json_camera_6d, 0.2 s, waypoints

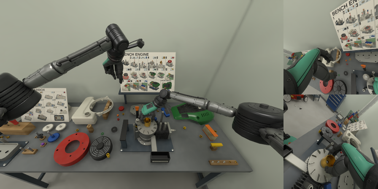R 36 172 619, 2 81 59, -100 7 -7, 38, tips 14 19 124, 24 71 126, 6 72 125, -10 41 58, -22 41 53. L -123 -83 498, 0 80 61, 56 50 -66, 41, tips 15 -19 124, 24 -75 125, 6 -75 125, -10 -40 66, -22 -39 59. Base. Head 0 35. Camera 701, 0 -80 -59
{"right": {"position": [0.036, 0.172, 0.619], "rotation": [0.098, 0.583, -0.807, -0.995, 0.070, -0.071], "gripper": 0.038, "thumb": [0.014, 0.019, 0.124], "index": [0.024, 0.071, 0.126], "middle": [0.006, 0.072, 0.125], "ring": [-0.010, 0.041, 0.058], "little": [-0.022, 0.041, 0.053]}, "left": {"position": [-0.123, -0.083, 0.498], "rotation": [0.831, -0.339, 0.442, 0.557, 0.502, -0.662], "gripper": 0.041, "thumb": [0.015, -0.019, 0.124], "index": [0.024, -0.075, 0.125], "middle": [0.006, -0.075, 0.125], "ring": [-0.010, -0.040, 0.066], "little": [-0.022, -0.039, 0.059]}, "base": [0.000, 0.000, 0.000], "head": [0.001, 0.619]}

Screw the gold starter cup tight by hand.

{"right": {"position": [0.037, 0.173, 0.619], "rotation": [-0.513, 0.506, -0.693, -0.858, -0.297, 0.419], "gripper": 0.024, "thumb": [0.017, 0.044, 0.118], "index": [0.022, 0.056, 0.122], "middle": [0.006, 0.059, 0.121], "ring": [-0.010, 0.042, 0.057], "little": [-0.021, 0.041, 0.052]}, "left": {"position": [-0.123, -0.082, 0.499], "rotation": [0.825, -0.342, 0.450, 0.565, 0.499, -0.657], "gripper": 0.041, "thumb": [0.015, -0.019, 0.125], "index": [0.024, -0.075, 0.125], "middle": [0.006, -0.075, 0.125], "ring": [-0.010, -0.040, 0.066], "little": [-0.021, -0.039, 0.059]}, "base": [0.000, 0.000, 0.000], "head": [0.002, 0.619]}
